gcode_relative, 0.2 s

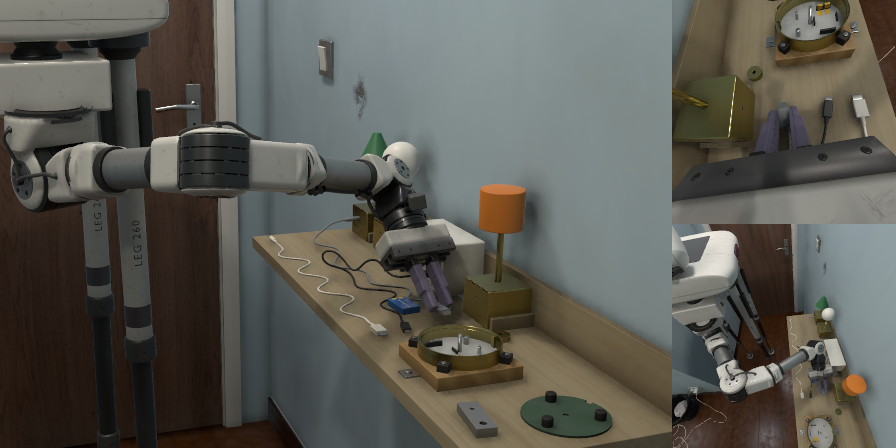R 607 486 33, 71 0 -71, 0 -100 -1, 16. Base. Camera 1737 -287 518, -85 45 -26, 46 89 1

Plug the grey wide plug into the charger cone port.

G91 G1 X-6.6 Y1.3 Z27.1 A0.4 B-0.3 C7.2 S0.0
